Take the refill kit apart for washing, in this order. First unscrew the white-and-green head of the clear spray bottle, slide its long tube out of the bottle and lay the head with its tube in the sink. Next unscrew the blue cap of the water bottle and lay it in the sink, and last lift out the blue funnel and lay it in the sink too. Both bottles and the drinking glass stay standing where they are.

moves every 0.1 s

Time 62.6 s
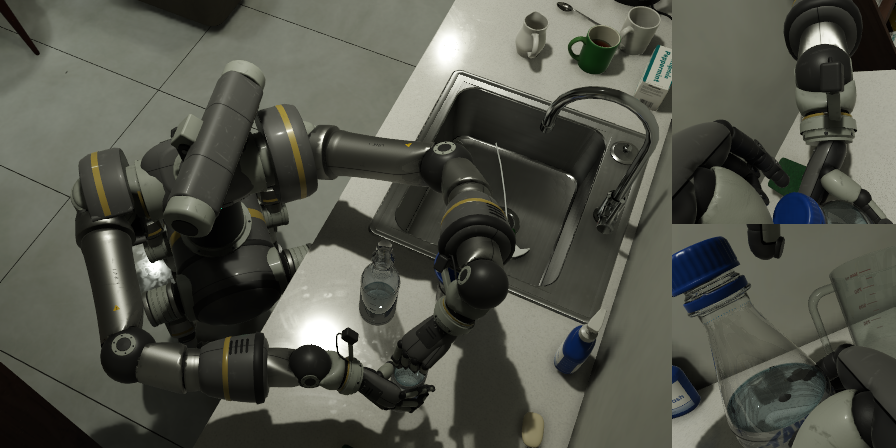C559 R537803355573547549556500417045t513512605i517575608m503565606r490573602l477575592e413784357 L533774354500600500583500556027t512488604i513433605m505463562r492466555l482467550e551758437

Rt503546486r500498500
Rr500493500
Lt500498501i500502500
Rt504546485r500503500 L501501499t500495500i500505500
Lt500492500i500508500
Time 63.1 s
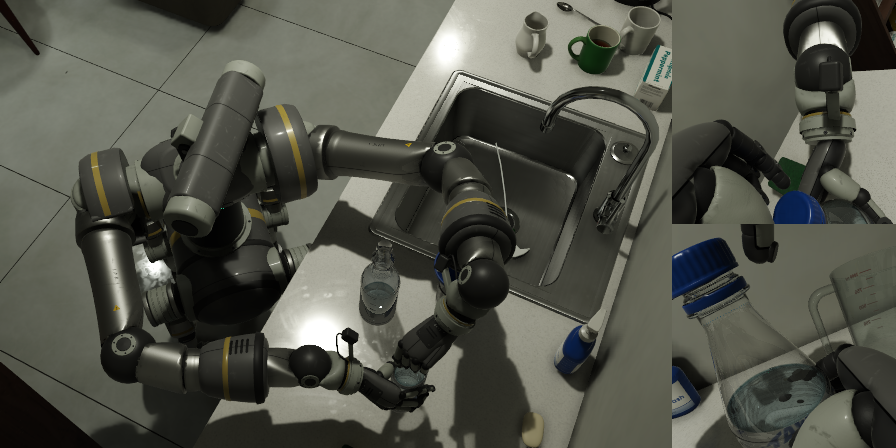C559 R537803355573547549556500417045t512512605i517575608m503565606r489571602l477575592e413784357 L533774354500600499583500556024t513486605i513436605m505463562r492466555l482467550e551758437

Lt500489500i500510500
Rr500499500 Lt500498500i500502500
Rr500494500 Lt501494499i501505499m500500498r500500498l500500499
Lt501488497i501510497m500500497l500500498
Rr500502500 Lt501484496i501513496r500500497
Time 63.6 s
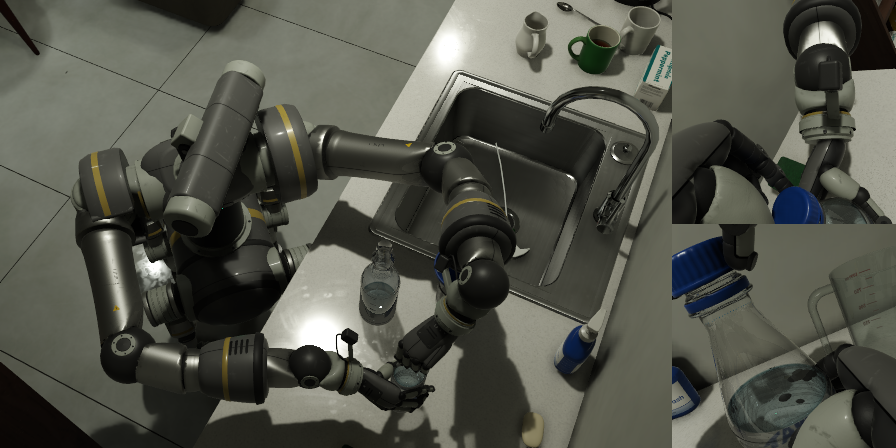C559 R537803355573547549556500417045t512512605i517575608m503565606r489570602l477575592e413784357 L534774354500600500583500556016t513482604i513442605m505463560r492466554l482467548e551758437

Ri500480499r500505500 Lt501482496i501514496m500500497l501500498
Lt502481495i502516495m500500497r500500498l501500498
Ri500481500r500499500 L501500499r500500498
Rr500492499 Lm500500497r500500498l500500498
Lr500500498
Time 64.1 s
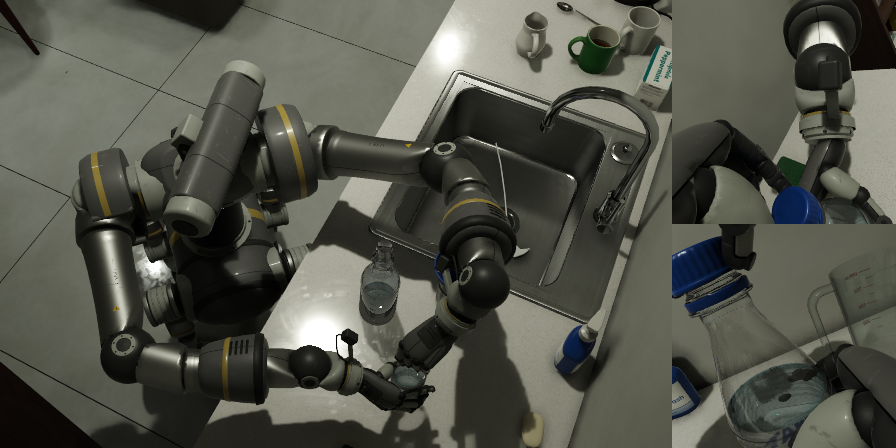C559 R537803355573547550556500417045t513512605i517575608m503565606r489570602l477575592e413784357 L534774354500600500583500556015t512481604i513443605m506463556r492467551l482467546e551758437

Ri500480500r500502500
Rt503546485r500505500 L501500499500498500500m500500498r500499498l500499498
R501504501499503501500 L501500499500490500500
R501504501499506501500r500501500 L500500500500481500500
R501504502500509500500r500493500 L500500500500469500500m500499499r500499499l500499499
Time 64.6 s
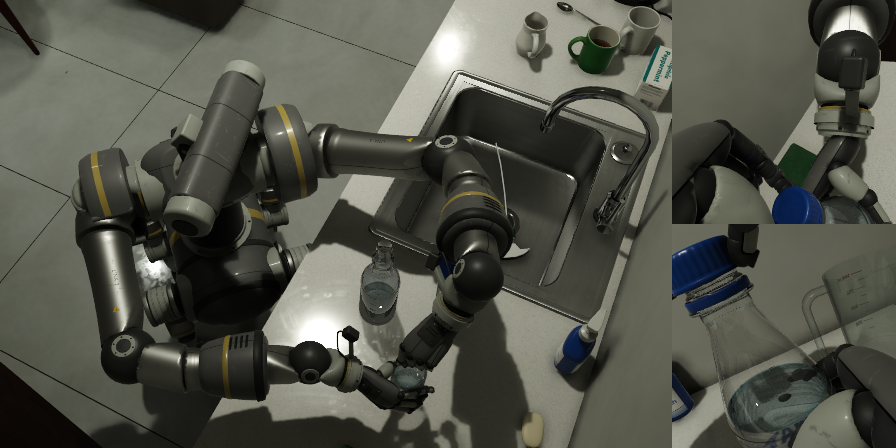C559 R537803355576547545551500414045t512512605i517575608m503565606r489573602l477575592e413785357 L534774354500600500569500572015t513481604i513443605m506463554r492466548l482466544e552758440

R501504501500512500500 L501500499500460500500
R501504501499514500500r500499500 L501500500500456500500
R501504501499515500500r500505500 L500500500500455500500e499488515
R501503501500515501500e508508503 L500500499500455500500r500499499
R502504500500514501500 L500500498500455500500
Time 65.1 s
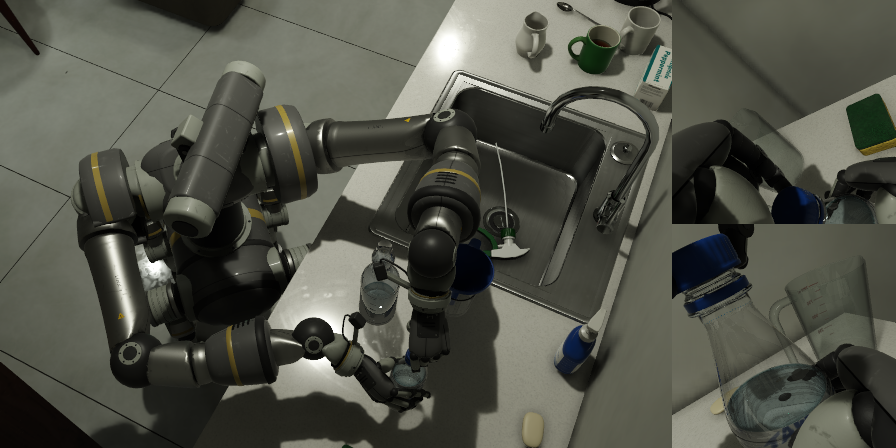C559 R537803354585547524527501404045t512512605i517575608m503565606r489574602l477575592e415792357 L534774354501600500493500600016t513481604i513443605m506462553r492465547l482465543e553751450

R502503501499514500500r500493500 L500500500500455500500e488479497
R502503501499514500500 L500500500500455500500
R502503500500514500500r500495500 L500500499500455500500
R501503501500513500500i500480499r500505500 L500500499500456500500
R501503501500511500500 L500500499500464500500
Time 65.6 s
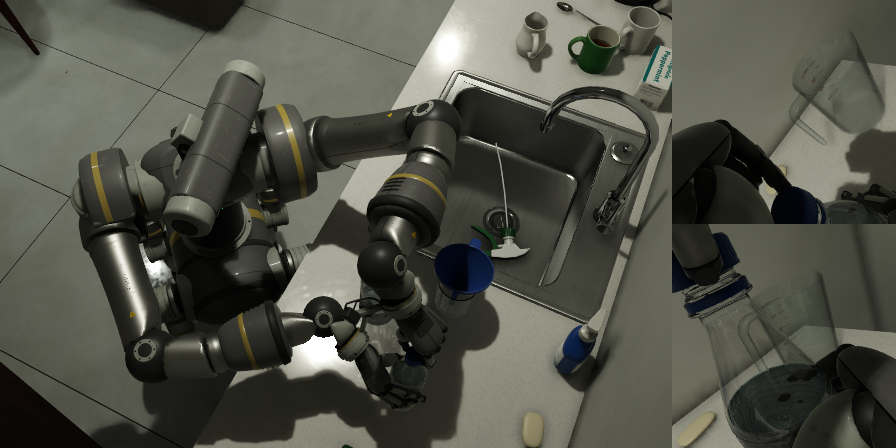C559 R537803353589546502502500400045t512512605i517575608m503565606r489572602l477575592e420794360 L534774354501600500422501563015t512481604i513443605m506462553r492464547l482465543e544739445

R502503501500508501500 L500500499500474500500e486491484
R502503501500505501500r501494500 L500500500500486500500
hold
L500501500501499501500
Rt504546485i499480499r500505500
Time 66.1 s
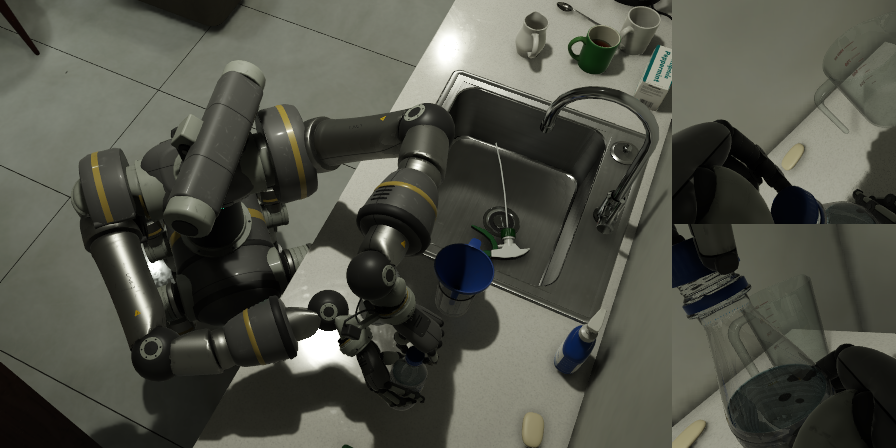C559 R537803353589546497496501400045t512512605i517575608m503565606r490570602l477575592e423794361 L534774354500600500412500548015t512480604i513442605m506462553r492464547l482465543e540736441

Lt501488497i502511497
Lt501491498i502509498
Rr500492499 Li501509498
Rr500492499 L500501499
Lt501493499i501508499
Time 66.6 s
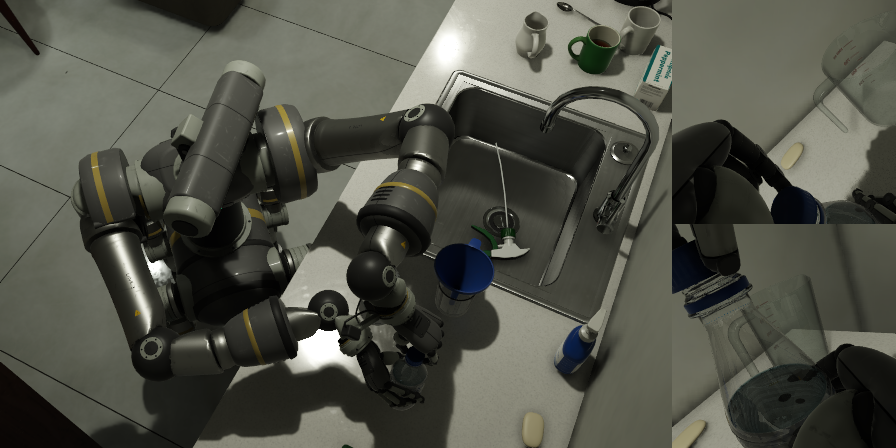C559 R537803353589546497496501400045t512512605i517575608m503565606r490569602l477575592e423794361 L534774354500600500412500548016t512480604i513441605m506462553r492464547l482465543e540736440

Rr500505500
hold
Li501508498
Ri500480500r500497500
Rr500492500 Lt500496499i500504499
